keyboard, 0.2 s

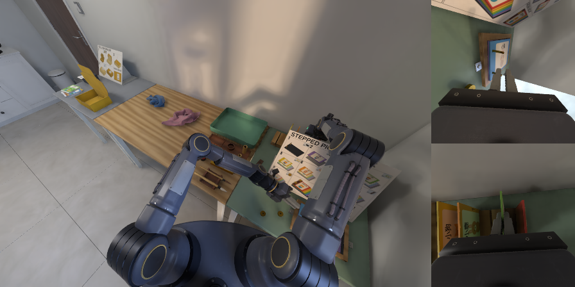R 585 648 590, 28 86 43, 84 0 -55, 3. L 361 682 203, 77 38 -52, 32 -93 -21, 9. Base. Head 4 50. Camera 1518, 0 77 64, 100 0 0

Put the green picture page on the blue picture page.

R> r20 x3 L> a4 r6 w6 i2 e1 l3 z11
